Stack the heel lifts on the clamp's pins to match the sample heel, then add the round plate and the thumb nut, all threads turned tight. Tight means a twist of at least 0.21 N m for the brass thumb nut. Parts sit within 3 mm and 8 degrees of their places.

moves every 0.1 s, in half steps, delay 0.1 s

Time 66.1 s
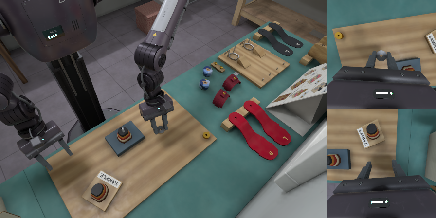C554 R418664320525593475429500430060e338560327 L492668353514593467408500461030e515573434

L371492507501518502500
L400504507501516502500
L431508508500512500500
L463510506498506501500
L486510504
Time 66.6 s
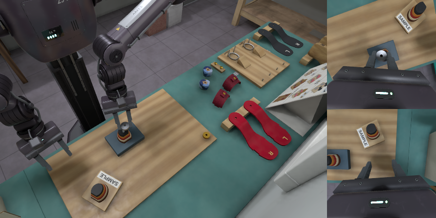C554 R418664320525593475429500430060e338560327 L465667354510593466403501475030e509572423

hold
hold
L499498503
hold
hold
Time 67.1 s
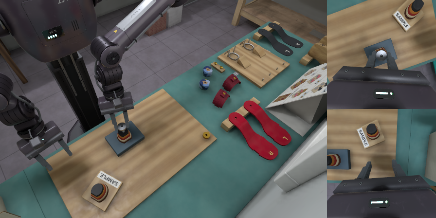C554 R418664320525593475429500430060e338560327 L464668354509593465403500475030e509573423

hold
hold
hold
L502498504
L503498505
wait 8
L501500502
L501502502
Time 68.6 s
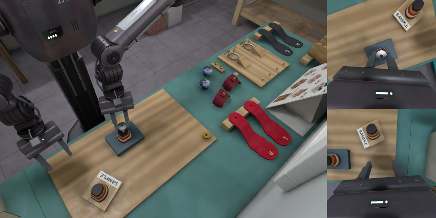C554 R418664320525593475429500430060e338560327 L464668354509593465403500475030e509573423

L499504503
L499508503
L499510503
L501510502
L502510504
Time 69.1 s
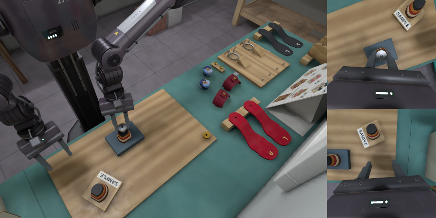C554 R418664320525593475429500430060e338560327 L464670354509593465403500475030e509575422

L502510504
L502508504
L499508503
L499510503
L499510503
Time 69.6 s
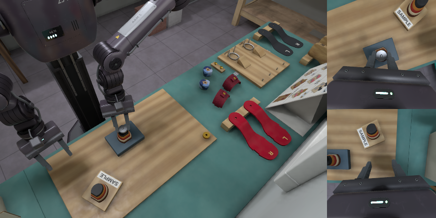C554 R418664320525593475429500430060e338560327 L464674354509593465403500475030e509576422

L499510503
L500510504
L500508504
L501504502
hold
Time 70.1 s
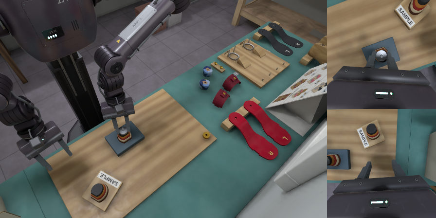C554 R418664320525593475429500430060e338560327 L464676354509593465403500475030e509578421

hold
L499500503500500500512
hold
hold
hold
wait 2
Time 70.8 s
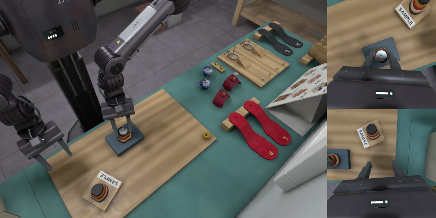C554 R418665320525593475429500430060e338560327 L464677354509593465403500475042e509578421

L502496504
L502490504
L501480502
L501462502
L504450505500498500500
L520456506503488501500
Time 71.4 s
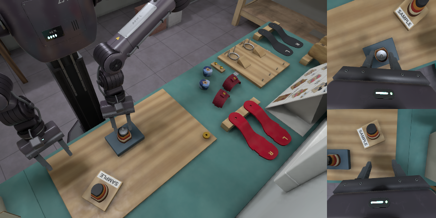C554 R418664320525593475429500430060e338560327 L465669355509593465403500474042e509574423

L545472506505476502503e504480514
L579492507509460505500
L606508510511446506500
L626522514513438509500
L637526513514434511500
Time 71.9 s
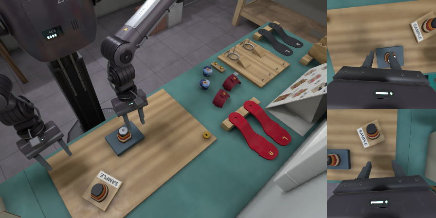C554 R418664320525593475429500430060e338560327 L484667356516596477418500443045e513574429

L637528515512434512500
L635528514510434511500
L636528512508434512500e500524496
L633528511505434515500
L628528509502434514500
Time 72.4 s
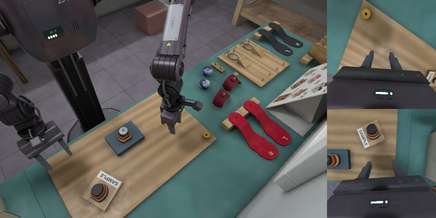C554 R418665320525593475429500430060e338561327 L525676359509600498474500403045e514581430

L617528509501438513500
L591526506501450511500e470538446
Re509496496 L562520504499464507500e466534447
L534508502499482503500
L512506503498492501500
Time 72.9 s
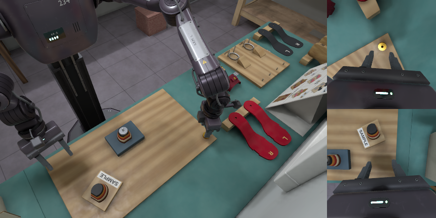C554 R419664320525593474429500430060e338560327 L548683359500600500515500401045e508590419

hold
hold
L498498505
hold
hold
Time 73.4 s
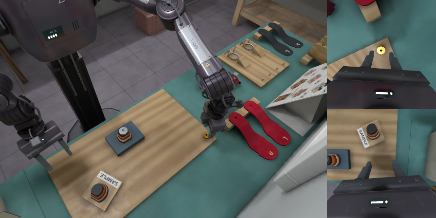C554 R418664320525593475429500430060e338560327 L548684359500600500516500401045e508591419

hold
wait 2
L494498505
hold
hold
L496498506
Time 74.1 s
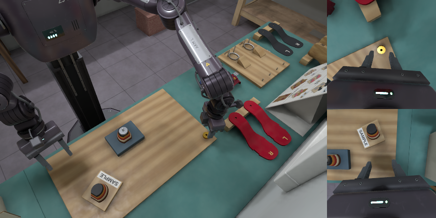C554 R418664320525593475429500430060e338560327 L547684359500600500516500401045e509591420

hold
hold
L497502504
L498508505
L499520507
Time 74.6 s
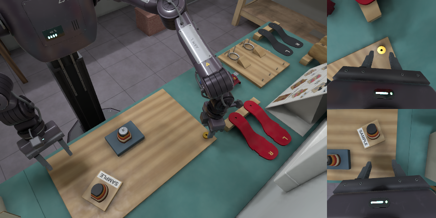C554 R418664320525593475429500430060e338560327 L548685360500600500516500401045e509592420

L499530507
L498536505
L498536505
L497524504
L497512504499500498473
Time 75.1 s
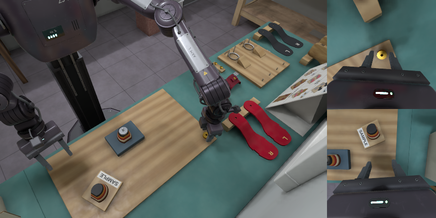C554 R418664320525593475429500430060e338560327 L548694360500600500516500401045e506598417

hold
hold
hold
L496498506
hold
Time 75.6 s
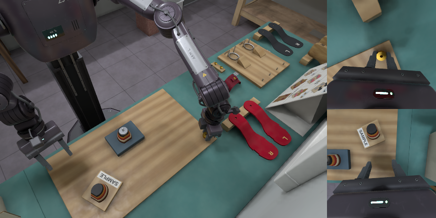C554 R418664320525593475429500430060e338560327 L548694360500600500516500401027e506598418

L496496506
L496490506
L496478506
L492454506500496500500
L482428504500488500500
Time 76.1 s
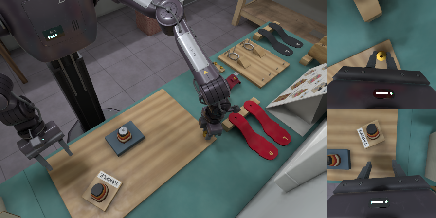C554 R418665320525593475429500430060e338560327 L547689360500600500517500402027e509594420

L455410503501474502500
L426406502501460502500e521438535
L398420499500444500500e513442527
L373440498500432500500e501446513
L362466494501428502500e489448496
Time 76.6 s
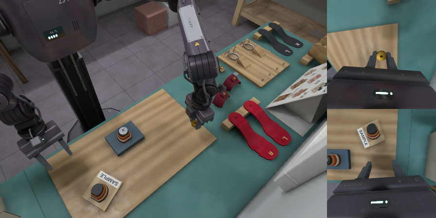C554 R418664320525593475429500430060e338560327 L525667359501600499557499418027e514578430

L360488497501428502500e483464482
L359498495501426502500e481480474
L359500495501426502500e477490465
L361500496501426502500e471494456
L364500497500428500500e466500452
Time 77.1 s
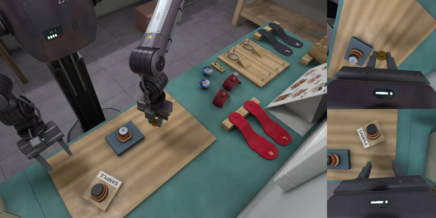C554 R418665320525593475429500430060e338560327 L487666357500600501596500473027e509571423

L378498495498432501500e465496454
L400502498498442501500e467502458
L434508500501458502500e477512469
L463514502501476502500
L486510502498488501500
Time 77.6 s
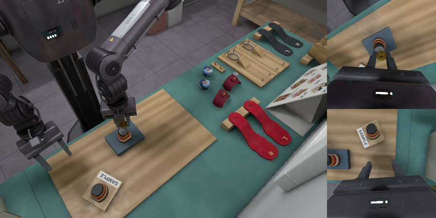C554 R418665320525593475429500430060e338560327 L463668356500600501598500519027e502573414

hold
L500500504
hold
hold
hold
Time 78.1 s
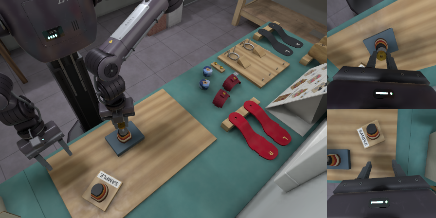C554 R418664320525593475429500430060e338560327 L463669356500600500598500520027e502573414

hold
hold
L502498504
L504498503
L503500501
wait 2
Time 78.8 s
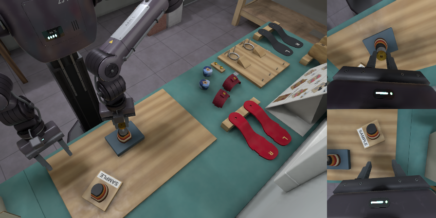C554 R418664320525593475429500430060e338560327 L464669356500600500598500520027e502573414

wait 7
L501500502
L501504502
L501508502
L501510502
L501510502
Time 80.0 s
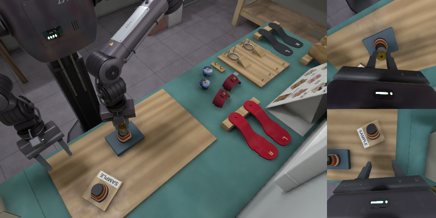C554 R418664320525593475429500430060e338560327 L464671356500600500598500520027e502575413

L501510502
L501508502
L500508504
L500508504
L501506502
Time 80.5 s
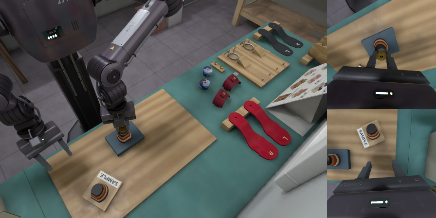C554 R418664320525593475429500430060e338560327 L464674356500600500598500520027e502576413

L502504504
L502506504
L501498502
hold
hold
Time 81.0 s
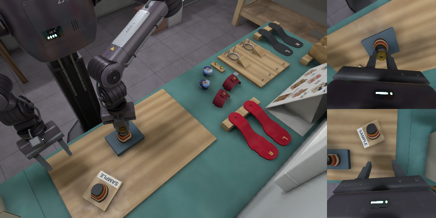C554 R418665320525593475429500430060e338560327 L464674356500600500598500520027e502576413

hold
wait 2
L502500504500522500500
L502500504500548500500
L502500504500576500500
L501500502500596500500e486474493
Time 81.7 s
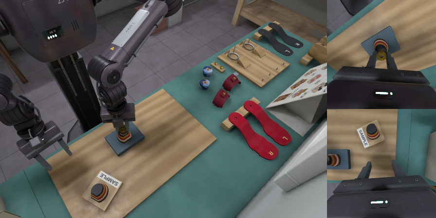C554 R418664320525593475429500430060e338560327 L464674356500600500599500486027e501574413

L501500502500606500500
L499500503500612500500
L499500503500612500500e479468492
L499500503500614500500
L500500504500614500500
